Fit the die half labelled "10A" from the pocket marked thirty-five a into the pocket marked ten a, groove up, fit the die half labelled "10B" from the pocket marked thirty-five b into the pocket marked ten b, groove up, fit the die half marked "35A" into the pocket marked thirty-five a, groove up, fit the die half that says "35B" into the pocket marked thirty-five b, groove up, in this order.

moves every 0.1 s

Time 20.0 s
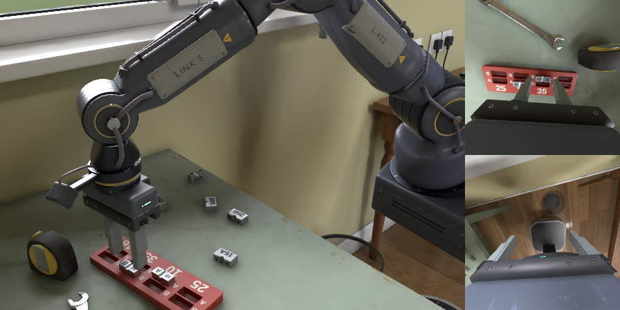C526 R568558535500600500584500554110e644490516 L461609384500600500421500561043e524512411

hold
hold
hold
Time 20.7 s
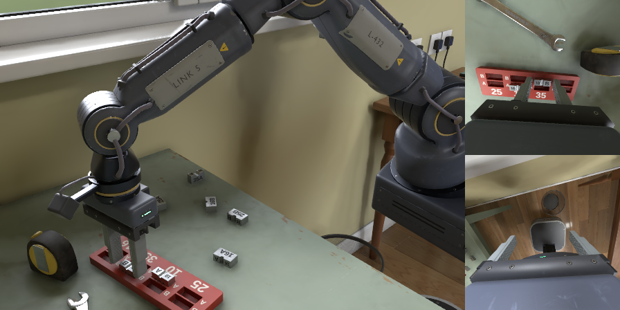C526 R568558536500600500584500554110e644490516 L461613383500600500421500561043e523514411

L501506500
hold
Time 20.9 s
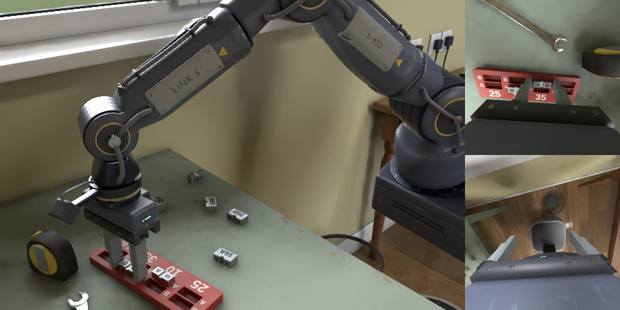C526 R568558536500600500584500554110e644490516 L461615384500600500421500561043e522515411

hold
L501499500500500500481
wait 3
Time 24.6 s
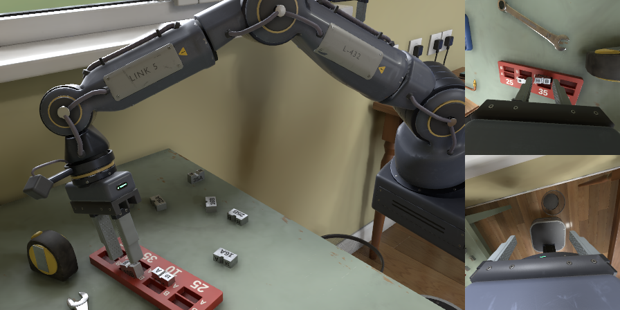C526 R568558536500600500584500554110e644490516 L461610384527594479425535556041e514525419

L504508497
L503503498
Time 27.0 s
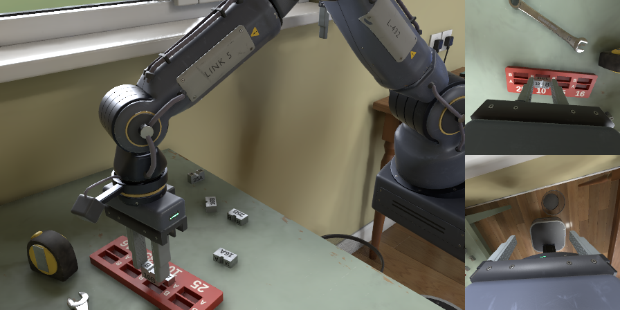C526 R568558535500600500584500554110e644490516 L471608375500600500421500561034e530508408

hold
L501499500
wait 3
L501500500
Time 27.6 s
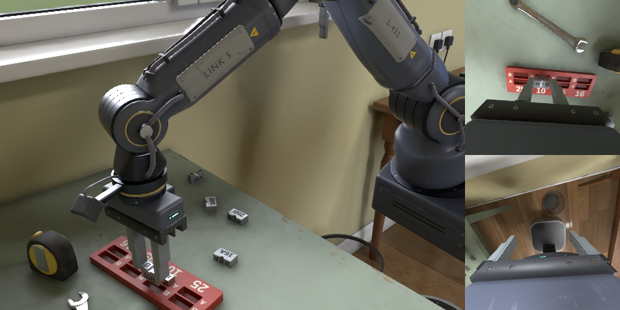C526 R568558535500600500584500554110e644490516 L471608376500600500421500561034e530508408

hold
hold
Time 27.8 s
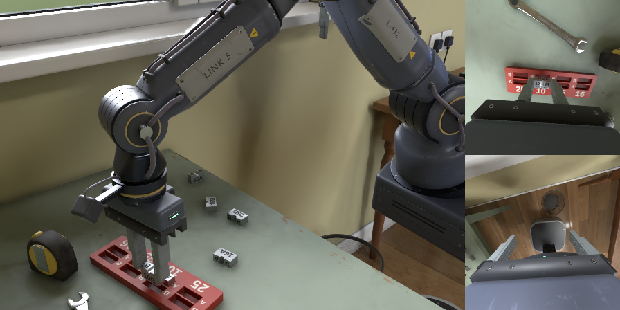C526 R568558535500600500584500554110e644490516 L471608376500600500421500561034e529508408

hold
L502502500
L502505500500501500500
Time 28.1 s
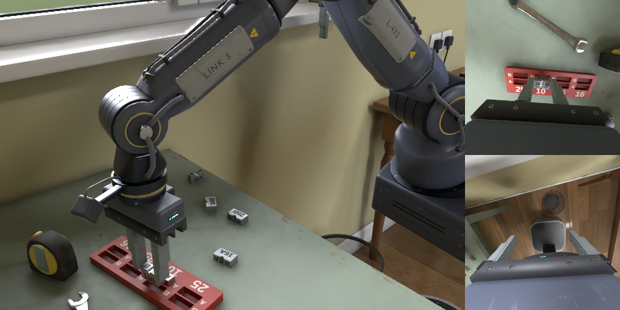C526 R568558536500600500584500554110e644490516 L471609376500600500421500561034e529508408

L502506500
L501505500
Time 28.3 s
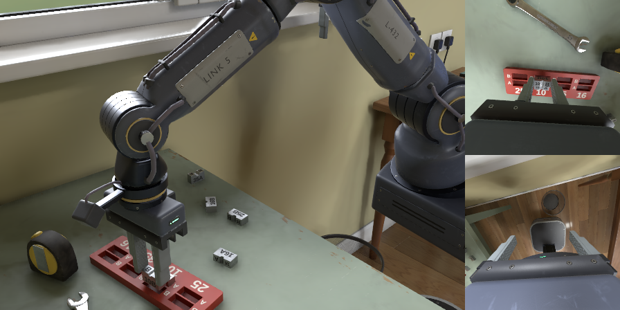C526 R568558535500600500584500554110e644490516 L471610376500600500421500562034e529509408

L501504500
L501503499
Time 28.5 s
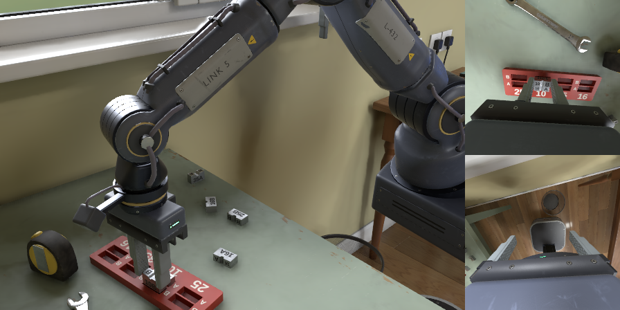C526 R568558535500600500584500554110e644490516 L471612376500600500421500562034e528510407

L502504499
L501504500
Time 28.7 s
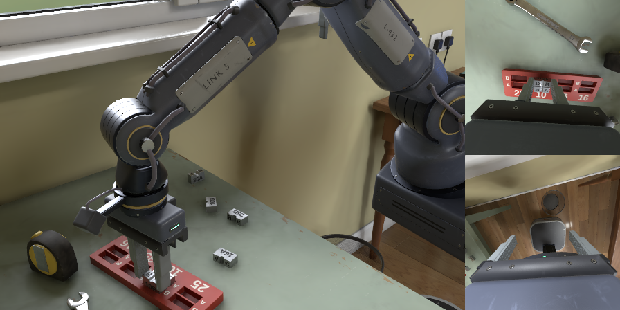C526 R568558536500600500584500554110e644490516 L471613376500600500421500561034e528510407

L501503500
L501502500
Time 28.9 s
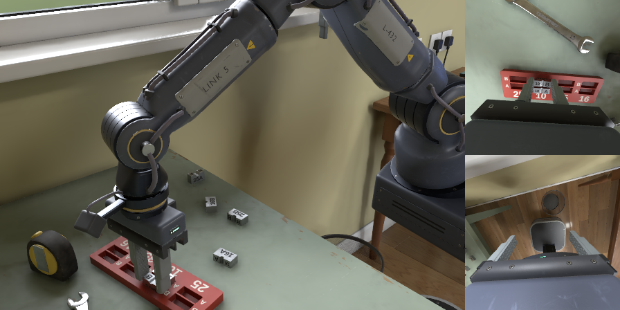C526 R568558535500600500584500554110e644490516 L471614376500600500421500561034e528510407

hold
hold
L501501500500500500510
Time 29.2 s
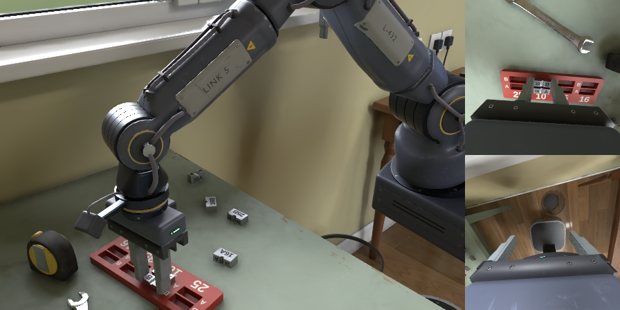C526 R568558536500600500584500554110e644490516 L471614376500600500421500561034e528510407

L501501500500500500509
hold
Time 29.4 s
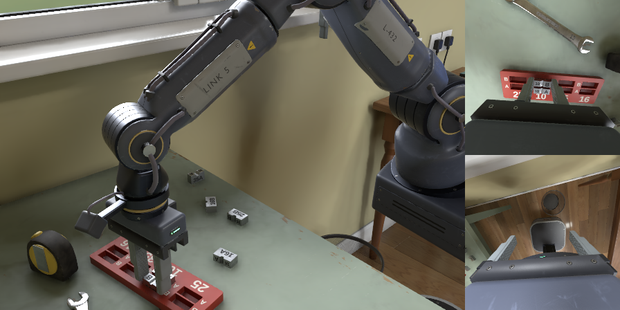C526 R568558536500600500584500554110e644490516 L471614376500600500421500561043e528511407

hold
hold
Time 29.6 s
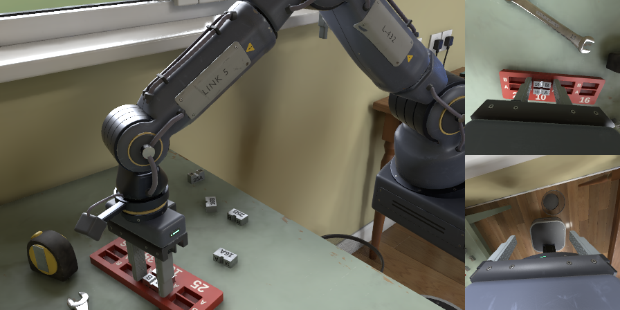C526 R568558535500600500584500554110e644490516 L471614376500600500421500561043e527511407

hold
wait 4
L502498499
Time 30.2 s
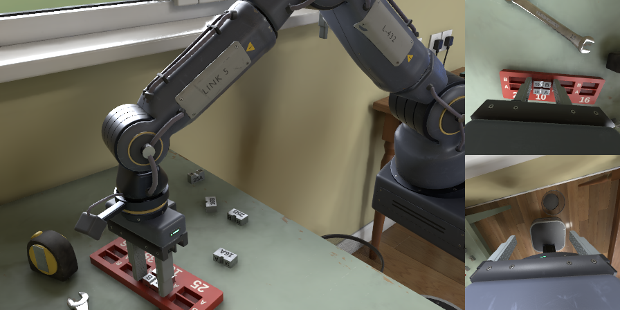C526 R568558536500600500584500554110e644490516 L471614376500600500421500561043e527511407

hold
hold
hold
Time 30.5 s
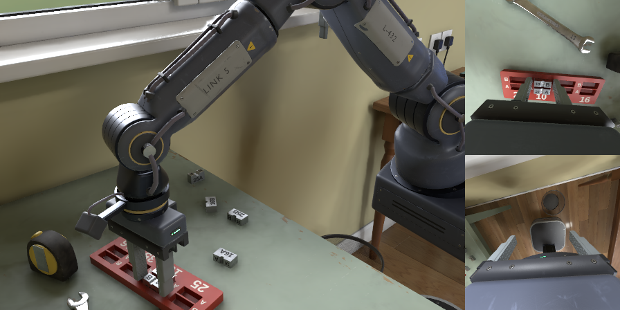C526 R568558535500600500584500554110e644490516 L471614376500600500421500561043e528511407

L501492500
L501485502500499500500
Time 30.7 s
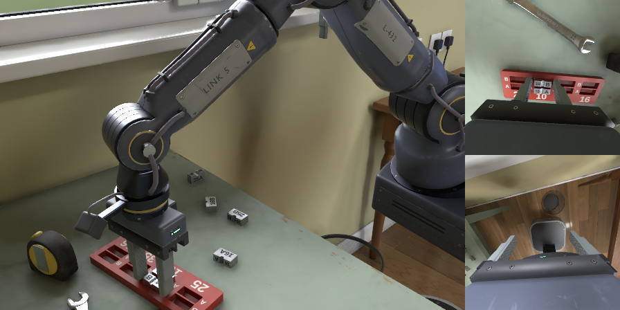C526 R568558535500600500584500554110e644490516 L471613376500600500421500561043e528510407

L502479511500494500500
L504478522500488500500
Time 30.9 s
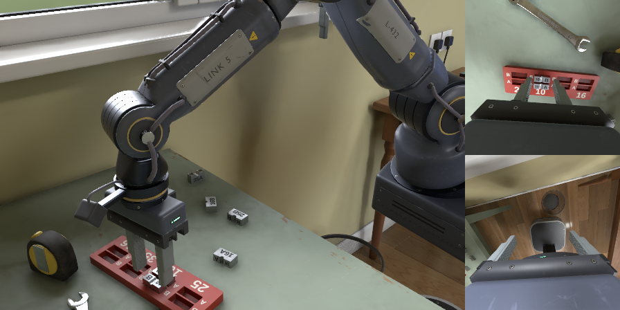C526 R568558535500600500584500554110e644490516 L471609377500600500419500559043e530508409

L505482533500483500500
L506488539500481500500
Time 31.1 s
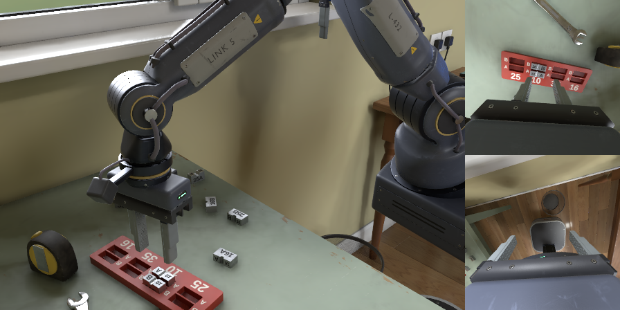C526 R568558536500600500584500554110e644490516 L472605384500600500412500548043e532504412

L506491544500481500500
L506494546500481500500
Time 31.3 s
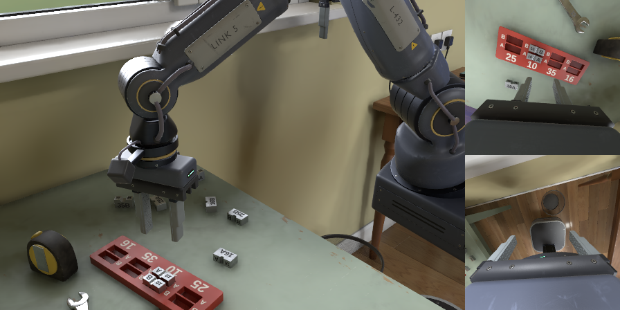C526 R568558536500600500584500554110e644490516 L473603394500600500406500535043e535501416

L507496547500480500500
L507497547500480500500
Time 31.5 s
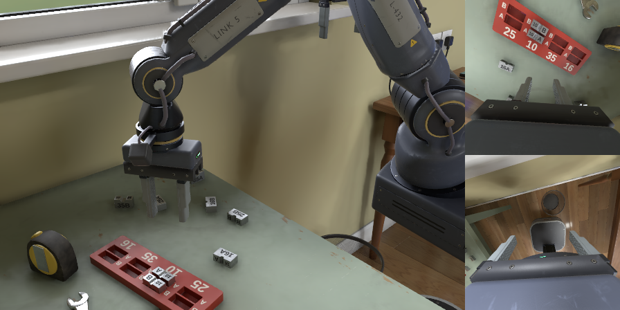C526 R568558536500600500584500554110e644490516 L474603402500600500403500524043e537498419

L506498545500481500500
L507499546501481500500
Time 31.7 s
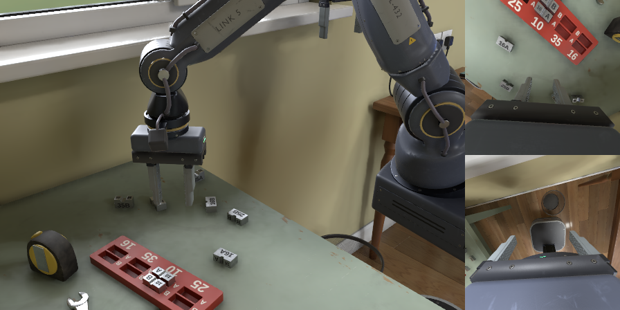C526 R568558536500600500584500554110e644490516 L475602414500600500400500506043e538497422

L507499548501481500500
L507499547500481500500
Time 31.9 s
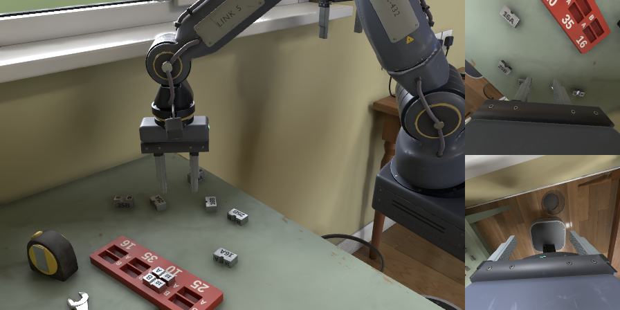C526 R568558535500600500584500554110e644490516 L477602425500600500400500492043e539496425

L506501546500480500500
L506502545500480500500
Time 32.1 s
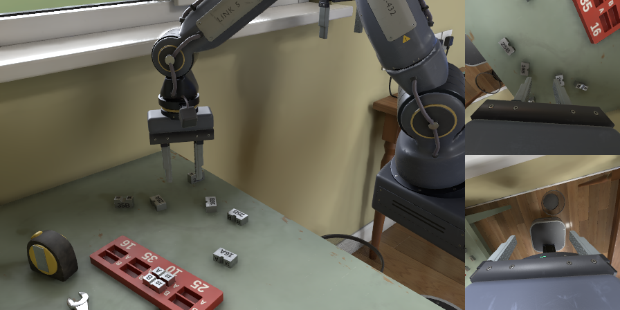C526 R568558536500600500584500554110e644490516 L478602435500600500403500477043e539495428

L506504544500480500500
L506505541500481500500
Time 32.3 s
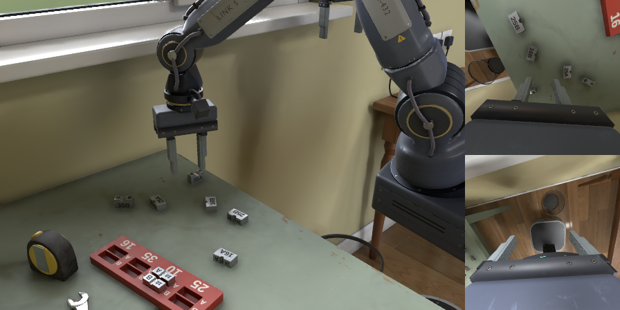C526 R568558536500600500584500554110e644490516 L479603444500600500407500463043e539496431

L506508538501481500500
L505510534501481500500
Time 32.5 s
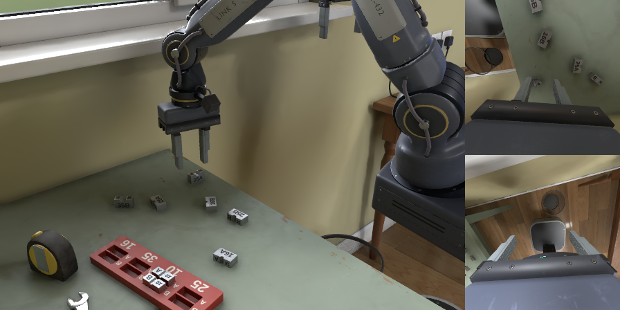C526 R568558536500600500584500554110e644490516 L480605453500600500413500450043e538496435

L504512523500485500500
L503512512500490500500
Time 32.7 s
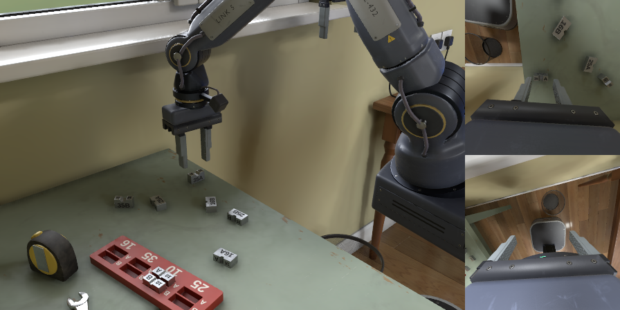C526 R568558536500600500584500554110e644490516 L480608459500600500420500440043e536498439

L502506504
L501501501
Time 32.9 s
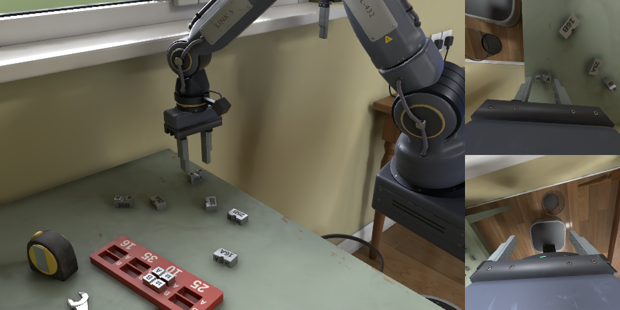C526 R568558536500600500584500554110e644490516 L481610460500600500422500437043e535498440

hold
hold
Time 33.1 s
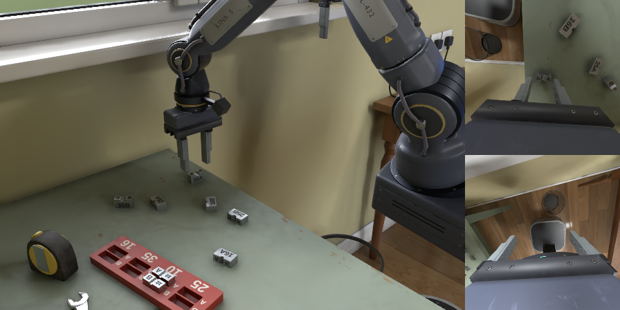C526 R568558535500600500584500554110e644490516 L480610460500600500422500437043e535499440

L500504499
L500510498500499501500
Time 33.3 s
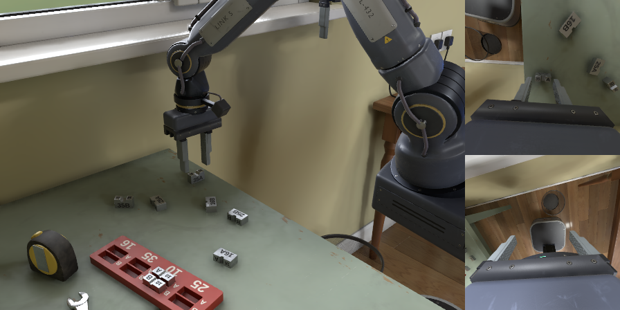C526 R568558536500600500584500554110e644490516 L480612460500600500422500437043e535499440

L500512499
L501510500
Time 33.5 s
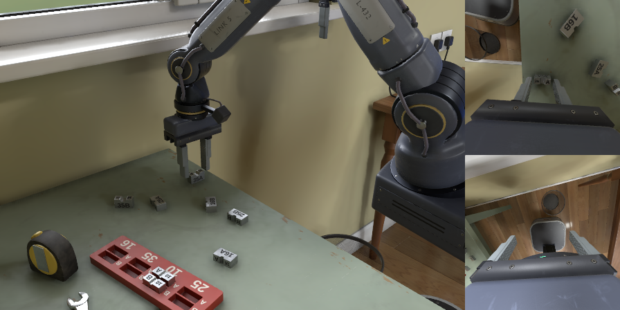C526 R568558536500600500584500554110e644490516 L480614460500600500423500436043e533500441

L501505500
hold
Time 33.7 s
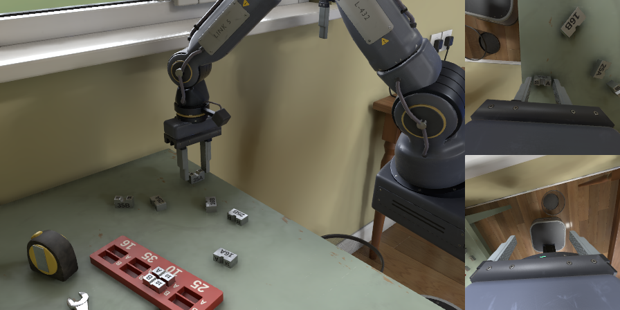C526 R568558536500600500584500554110e644490516 L480615460500600500423500436043e533501442

hold
L502499500500500500481
hold
L501500500
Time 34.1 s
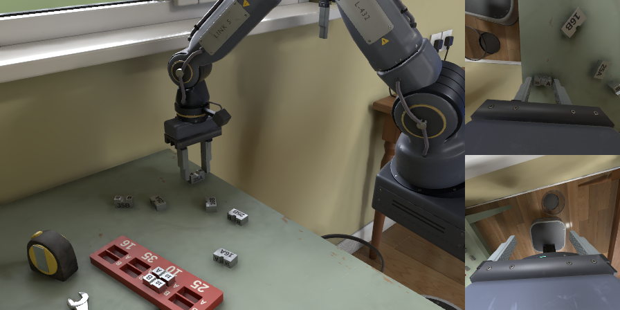C526 R568558536500600500584500554110e644490516 L480616460500600500423500436043e533501442

hold
hold
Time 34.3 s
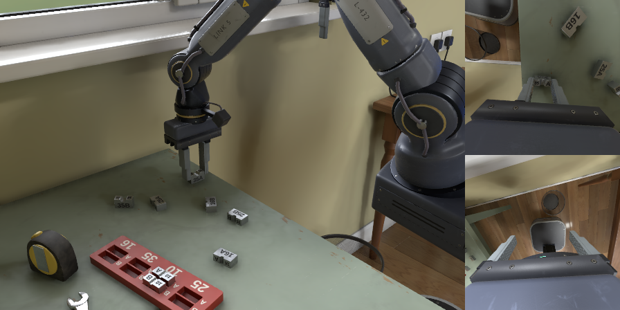C526 R568558536500600500584500554110e644490516 L480616460500600500423500436035e532501442

hold
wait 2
L501490499
